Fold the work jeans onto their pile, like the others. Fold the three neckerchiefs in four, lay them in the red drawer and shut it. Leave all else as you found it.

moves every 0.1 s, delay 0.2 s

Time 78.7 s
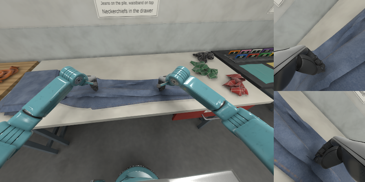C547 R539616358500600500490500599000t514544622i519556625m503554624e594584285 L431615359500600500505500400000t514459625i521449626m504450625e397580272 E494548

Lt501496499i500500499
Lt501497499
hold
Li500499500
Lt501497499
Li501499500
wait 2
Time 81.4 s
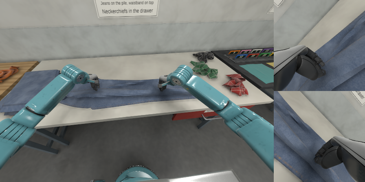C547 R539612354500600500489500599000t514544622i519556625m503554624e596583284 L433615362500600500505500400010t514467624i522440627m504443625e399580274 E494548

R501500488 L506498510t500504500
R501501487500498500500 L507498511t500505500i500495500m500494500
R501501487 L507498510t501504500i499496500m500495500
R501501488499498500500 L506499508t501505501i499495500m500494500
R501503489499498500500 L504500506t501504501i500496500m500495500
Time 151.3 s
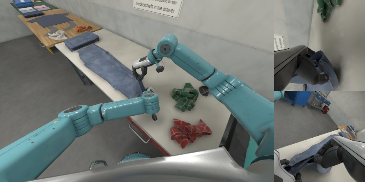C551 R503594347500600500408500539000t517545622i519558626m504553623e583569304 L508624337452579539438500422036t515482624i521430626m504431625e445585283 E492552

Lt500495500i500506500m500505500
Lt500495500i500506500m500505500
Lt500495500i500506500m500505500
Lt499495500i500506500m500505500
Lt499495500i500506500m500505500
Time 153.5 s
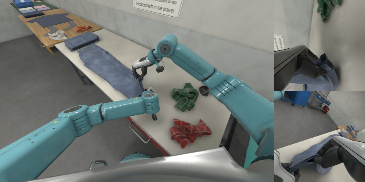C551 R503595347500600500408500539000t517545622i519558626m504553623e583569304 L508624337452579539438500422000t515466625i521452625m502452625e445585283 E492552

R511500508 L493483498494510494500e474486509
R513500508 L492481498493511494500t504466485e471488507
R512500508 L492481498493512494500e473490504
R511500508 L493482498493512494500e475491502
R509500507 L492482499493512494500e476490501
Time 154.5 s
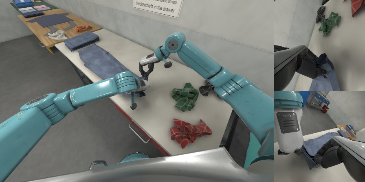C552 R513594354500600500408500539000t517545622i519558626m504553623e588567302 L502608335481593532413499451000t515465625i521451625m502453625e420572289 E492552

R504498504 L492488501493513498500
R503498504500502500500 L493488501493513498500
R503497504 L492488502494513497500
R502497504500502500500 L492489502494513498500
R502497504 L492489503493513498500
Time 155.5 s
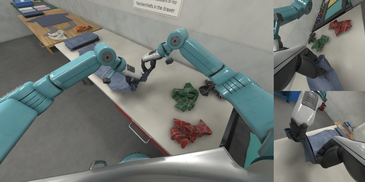C551 R515591358500600500411500545000t517545622i519558626m504553623e587566303 L495596338499599514400500498000t515465625i522451625m502452626e416562292 E492552

R495495508500503500500 L491487507494514501500
R494494509500503500500 L491488508495513501500
R494494509 L492489507495512501500
R495495508500502499500 L493490506496510501500
R495496507 L494492505497508501500
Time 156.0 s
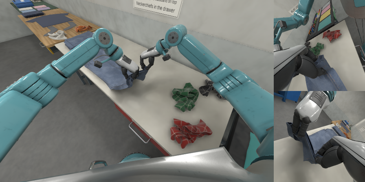C552 R513589361499600500413500549000t517545622i519558626m504553623e585564305 L491590341501600505402500520000t515465625i522451625m502452626e422557295 E492552

R497497505501501500500 L495495503498505501500
R499499502501501500500
hold
hold
hold
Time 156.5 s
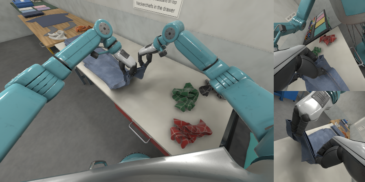C552 R511587364500600500414500551000t517545622i519558626m504553623e581563307 L489587343501600500405501532000t516465625i522451625m502453626e428553298 E492552

R501503500 L500501502
R500505500 L501502503
R500505500 L501502502
hold
L499500500500500501500
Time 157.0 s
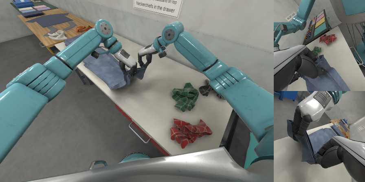C552 R511588364500600500414500551000t517545622i519558626m504553623e581563307 L490588344501600500405501532000t516465625i522451625m502453626e429552298 E492552

hold
hold
hold
B502501500
B508505500
B516511500
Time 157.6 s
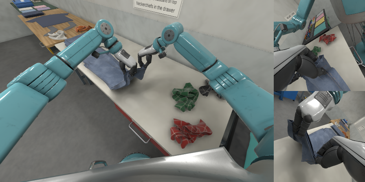C551 R511588364500600501414500551000t517545622i519558626m504553623e581563307 L489588344500600500405500532000t516465625i522451625m502453626e429552298 E492552

B525517500
L498500501 B532522500
B539527499
B545531499
B550534500
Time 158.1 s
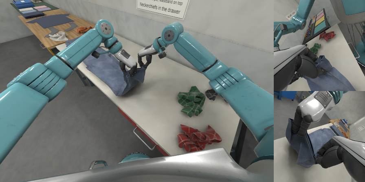C551 R510588364500600501414500551000t517545622i519558626m504553623e583563305 L489588344500600500405500532000t515465625i522451625m502453626e431552296 E492552

B553536500
B555537499
B555537499
B555537499
B553536500
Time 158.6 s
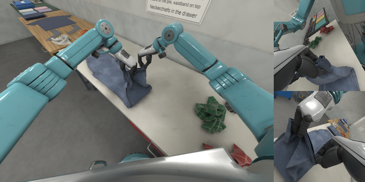C551 R511588364500600500414500551000t517545622i519558626m504553623e581563307 L489588344500600499405500532000t515465625i522451625m502453626e429552298 E492552

B550534500
B545531499
B540527499
B533523500
B526518500
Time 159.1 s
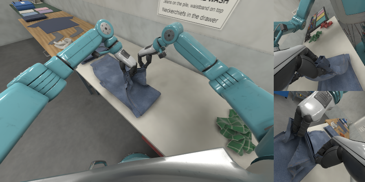C552 R511588363500600500414500551000t517545622i519558626m504553623e583563304 L490588344500600499405500532000t515465625i522451625m502453626e431552296 E492552

B518512500
B509506500
hold
hold
hold
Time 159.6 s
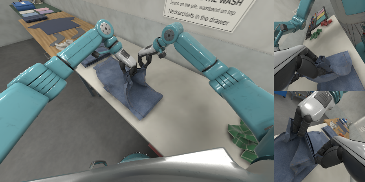C552 R511588363500600500414500551000t517545622i519558626m504553623e582563306 L490588344500600499405500532000t515465625i522451625m502453626e430552297 E492552

hold
hold
hold
hold
L500500500
R501500499 L501500499 B501501500
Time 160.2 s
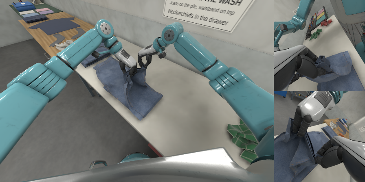C551 R511588364500600501414500551000t517545622i519558626m504553623e581563307 L489588344500600500405500532000t515465625i522451625m502453626e429552298 E492552

R502500497 L502500497 B502502499
R502500496 L502499496 B504503499
R503500496 L503499495 B505504499
R504500495 L504500495500499500500 B506505499
R505500494500499500500 L505500493 B507506498
R505499493 L505499492 B509506498
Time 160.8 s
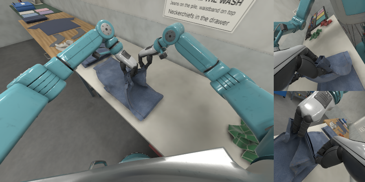C551 R511588362500600501414500551000t517545622i519558626m504553623e583564306 L491588342500600500405500532000t515465625i522451625m502453626e429553298 E492552

R506500492 L506499492 B510507497
R507501491 L507500491 B510508497
R508501490500499500500 L508500489500499500500 B510509497
R508499490 L508499489 B511509498
R508500490 L508499489 B512509497
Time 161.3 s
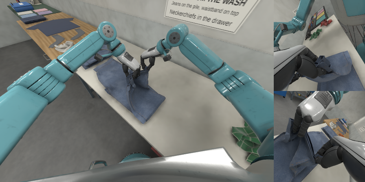C552 R514588358500600501414499551000t517545622i519558626m504553623e587565304 L494588338500600499405500532000t515465625i522451625m502453626e427555297 E492552

R508501490 L508500489 B513510497
R509501489499499500500 L509500488500499499500 B513510497
R509499488 L508500488 B513510497
R509500488500499500500 L509499488500499500500 B513510497
R509500489 L510499488 B513510497
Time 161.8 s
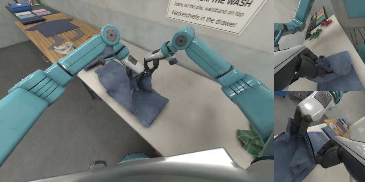C552 R519588352500600501413499550000t517545622i519558626m504553623e593566300 L498588332500600500405500530000t515465625i522451625m502453626e426557296 E492552

R508500490 L509499488 B512510497
R508500490500499499500 L508500489 B512509497
R508500490 L508500489500499500500 B512509497
R508500491500499500500 L508500490 B511509497
R507500491 L507499491 B510508497
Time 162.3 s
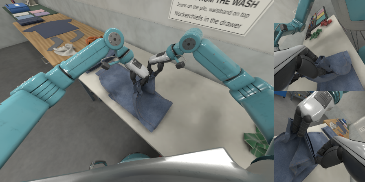C551 R523588347500600501412500548000t517545622i519558626m504553623e599566297 L503588326500600500404500529000t515465625i522451625m502453626e426559296 E492552

R506500491 L507499491 B509507497
R506500492 L507499492 B509507498
R506501494 L505499493500499500500 B508506498
R504500495500499500500 L503500495 B506505498
R504500496 L503500495 B505504499
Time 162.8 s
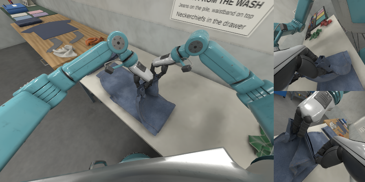C551 R526588342500600501412499548000t517545622i519558626m504553623e603566294 L506588321500600499404500528000t515465625i522451625m502453626e427560296 E492552

R504500496 L504499495 B504503499
Le499497501 B503502499
R501500499 L501500499
hold
hold
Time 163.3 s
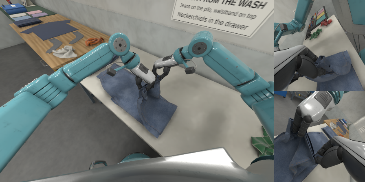C552 R528588340500600501412499547000t517545622i519558626m504553624e605566292 L508588319500600499404500527000t515465625i522451625m502453626e427560296 E492552

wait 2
R500500500
hold
R499500502 L499500501 B499500499
R497500505 L497500504500499500500 B496500497
R494500507500499500500 L495499506 B494500496
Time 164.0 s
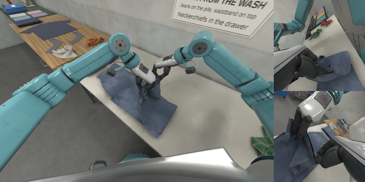C552 R528588340500600501412499547000t517545622i519558626m504553624e605566292 L508588319500600499404500527000t515465625i522451625m502453626e427560296 E492552

R493499508500498500500 L493499508500499500500 B492499494
R491499511 L492499511500498500500 B490499492
R490500514500498500500 L491499512500498500500 B488499491
R488500515 L490499513500498500500 B486499490
R487500516501498500500 L488500514500498500500 B485499490
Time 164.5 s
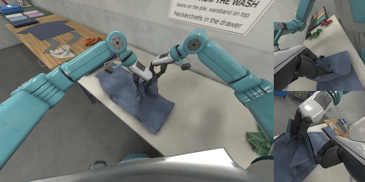C552 R525588344500600500411500545000t517545622i519558626m504553624e601566296 L505588323500600499403500525000t515465625i522451625m502453626e426559296 E492552

R487500516501498500500 L488500515500498500500 B485499489
R486500517501498500500 L487499515501498500500 B485499489
R486500517500498500500 L487499515501497500500 B485499489
R486500516500498500500 L488499514 B486499489
R487500514501498500500 L489500513500498500500 B487499490
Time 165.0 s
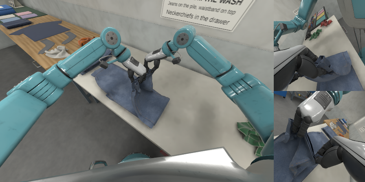C552 R517588354500600500409500541000t517545622i519558626m504553624e590565302 L498588332500600499402500521000t515465625i522451625m502453626e424558296 E492552

R489500513501498500500 L490500512500498500500 B488500491
R491500511 L491500510 B490500492
R492500509500499500500 L493499508501499500500 B492499494
R494500507 L495499506 B494499496
R497500505 L497499504500499500500 B496500497
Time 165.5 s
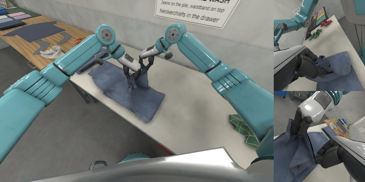C551 R512588360500600501408500538000t517545622i519558626m504553624e583564306 L494588337500600499402500518000t516465625i522451625m502453626e424557296 E492552

R498500502
hold
hold
hold
hold
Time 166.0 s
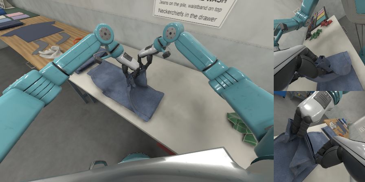C552 R510588361500600500407499538000t517545622i519558626m504553624e581563307 L493588339500600499401501517000t515465625i522451625m502453626e424557296 E492552

hold
L500500500
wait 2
R501499499 L501499499
R505493496500501501500 L505493496500499499500
R510487492 L510486492500498498500
R516481487501502502500 L514479487500497497500
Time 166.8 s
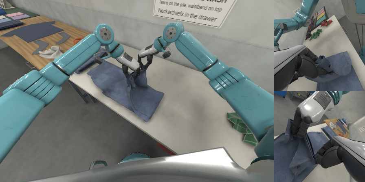C552 R511587361499600500408499538000t517545622i519558626m504553623e581563307 L493588338500600499401501517000t515465625i522451625m502453626e424557296 E492552

R519477484501502503500 L518476484500497497500
R521475483501502503500 L520475482500497497500
R522475483501502503500 L521475482500497497500
R522475483501502503500 L520475482500496497500
R522476483501502503500 L520474482500496497500
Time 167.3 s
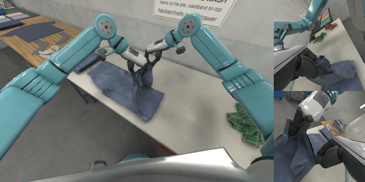C551 R520575353494600503409494542000t517545622i519558626m504553624e593561302 L503575330506600499401506511000t515465625i522451625m502453626e424554297 E492552

R522474482501503503500 L521473482500496497500
R523473482501503503500 L521472482500497497500
R523472482501503503500 L522472482500497497500
R523473482501503503500 L522473483500496497500
R524477482501503503500 L523476482500496497500
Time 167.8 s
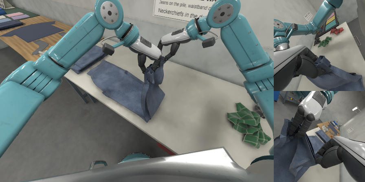C551 R531563344489599506412488545000t517545622i519558626m504553624e603558297 L513563322510599499401510505000t515465625i522451625m502453626e427550298 E492552

R525483481501503503500 L523483481500497498500e512486503
R527492479501502502500 L526492479500498499500
R528501478 L527501479
R528509480 L527508479500499499500e515500501
R525514482 L525513481e509494501
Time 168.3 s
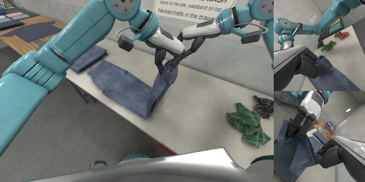C551 R543554334485599509414483549000t517545622i519558626m504553624e615554286 L526554311513599500401513500000t515465625i522451625m502453626e434544299 E492552

R520519486e524487460 L520519485e502489501
R515522489e520483463 L514522489e500489501
R510522493e515484470 L509522493e497493500
R506519496e509487479 L505519496e497499500
R504511498e506492487 L502511498
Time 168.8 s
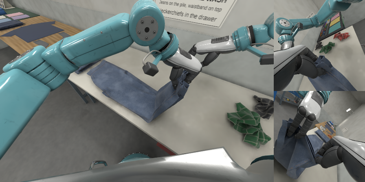C551 R554563326485599509414483549000t517545622i519558626m504553624e628549267 L537563303514599500401514499000t515465625i522451625m502453626e438541300 E492552

R502505499 L500505499
hold
R500500501
hold
hold
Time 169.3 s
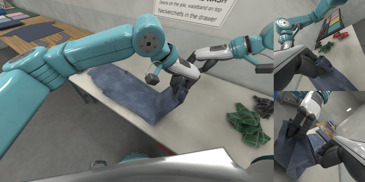C551 R555568325485599508414483549000t517545622i519558626m504553624e630546261 L538568303514599500401514499000t515465625i522451625m502453626e437541300 E492552

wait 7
R502494499 L501498499
R504488497 L503497498
R505484496 L504497497e502494500
R505483496 L505498497e502491500
R505484496 L505498497e502489500
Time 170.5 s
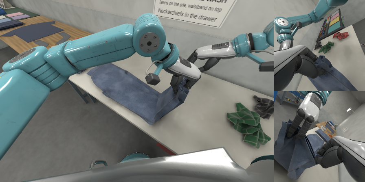C552 R556565325485599508414483549000t517545622i519558626m504553624e630545261 L538567302514599500401514499000t515465625i522451625m502453626e438541300 E492552

R505487496500500501500 L504499497e501490500
R505491496 L503499497e502491500
R504493497 L503499498e502491500
R504496497 L503500498e502492500
R503499498 L502501499e501493500
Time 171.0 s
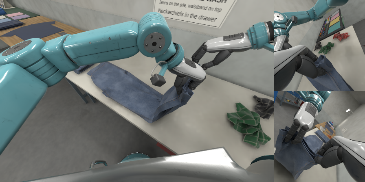C551 R558558322485598508415482549000t517545622i519558626m504553624e631539258 L541567301514599500401514499000t515465625i522451625m502453626e439535300 E492552

R502503498 L501503499e499492499
R502506498 L501506499e498493499
R502510498 L501509499e500497500
R501512499 L500511500e498498500
R501511500 L500509501
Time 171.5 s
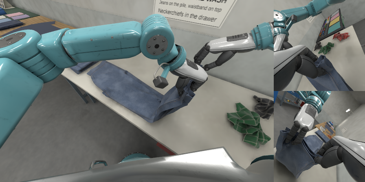C551 R559559321485598509414483549000t517545622i519558626m504553624e632533254 L542568300514599500401514499000t515465625i522451625m502453626e440532300 E492552

R501509499 L500506501
L500504499
hold
R500500501
hold
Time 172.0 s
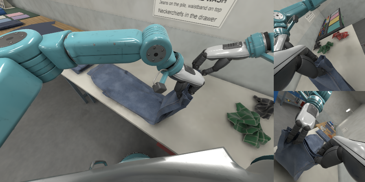C551 R560564321485598508414482549000t517545622i519558626m504553624e632528251 L542572300514599500401514499000t515465625i522451625m502453626e439532300 E492552

hold
hold
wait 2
R493503504500499499500 L495502504
R486506510 L489504508
R480510517499501498500 L484508512
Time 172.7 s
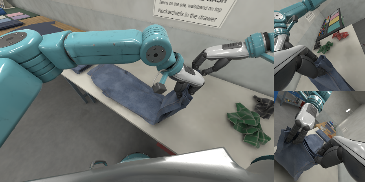C551 R559564322485599508414483548000t517545622i519558626m504553624e632531253 L541572301514599500401514499000t515465625i522451625m502453626e439532300 E492552

R477512520 L481510514500501500500
R474513519499501497500 L480511515
R474515518499500497500 L480512514501500501500
R476517517 L481514514501499502500
R478519517500500498500 L482516514500499502500
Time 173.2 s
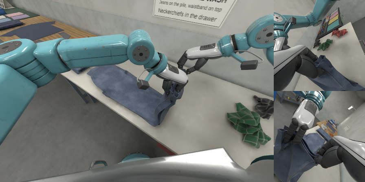C551 R549570330488599507414487549000t517545622i519558626m504553624e624556271 L533577307514599500401514500000t515465625i522451625m502453626e432536299 E492552

R478521516499500498500 L482517514
R478522516499500498500 L482518513500499502500
R479523516500500498500 L482520513500498502500
R480523516500500498500 L483520513e488508497
R480524515499500498500 L483521513500499501500
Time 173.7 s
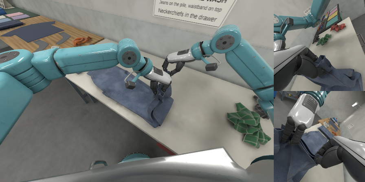C552 R536582339492600504413491549000t517545622i519558626m504553624e611567285 L522587315511599500401511498000t515465625i522451625m502453626e424543298 E492552

R479525515 L483521514500499502500
R479525516500500498500 L483522514500499502500
R480525516500500498500 L482522513
R480524515499500498500 L481521513500498501500
R480524515499501498500 L482521514500498502500
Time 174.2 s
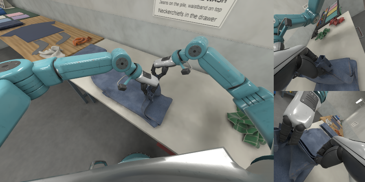C551 R526594347495600503413495549000t517545622i519558626m504553624e602572291 L514597322508600500400508496000t515465625i522451625m502453626e420547297 E492552

R480524516500501498500 L482521515
R479523516500501498500 L482520514501499502500
R479523516499501498500 L481520514501498502500
R479523516499501498500 L480521515500498502500e495507497
R480524516499501498500 L480521515500498501500e496508497
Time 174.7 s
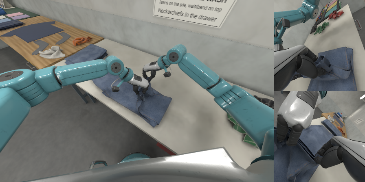C551 R516606355499600501414499550000t517545622i519558626m504553624e590576297 L505608329505600501400505494000t515465625i522451625m502453626e416554295 E492552

R479523516500501498500 L481521515500498501500e497509496
R479522516500501497500 L481521515500498502500
R479523516499500497500 L480521515500498502500
R480524516499501498500 L480521515500498502500
R480523516499501498500 L480521515500497502500
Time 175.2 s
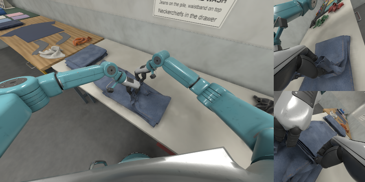C551 R505619364504600498414504551000t517545622i519558626m504553624e575578302 L494620337503600500401503490000t515465625i522451625m502453626e415559293 E492552

R481521515500501498500 L482520514
R483519514500501498500 L483518513501498501500
R487516510500501498500 L486514511
R490511508 L490510508500499501500
R495507504 L494506504
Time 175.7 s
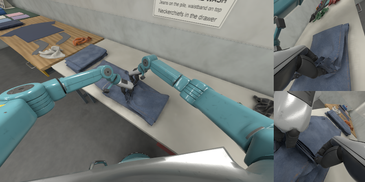C551 R496630371507600495415508552000t517545622i519558626m504553624e557576305 L485630344501600500401501486000t515465625i522451625m502453626e416564291 E492552

hold
hold
hold
hold
hold
R500501501t502523489 L500501500i497522489
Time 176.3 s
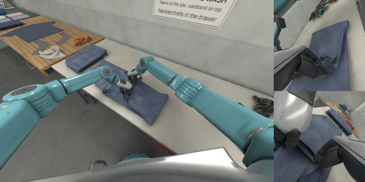C551 R494632373507600496415509552000t517545622i519558626m504553624e552574306 L483632346500600500401500486000t515465625i522451625m502453626e417566291 E492552

R500501501500500501500t501516493i501483493m500496498 Lt503473489i498516492m503507495
R500501501501500501500t499502499i501493497m500502500 L499502500t501488496i499500499m502496498
R500502500501500502500t498493501i501499499m500505501 L499502501t500494499i501495501m501495499
R500502500501500502500t497488502i500503500m500508502 L499502501t500502500i501491500m500490500
R500502500501500502500i500502500m501505502 L500502500t500499500i501496499m500495500
R500502500501500502500t499489501i500506500m500506501 L500502500t500506499i500492498m500490499
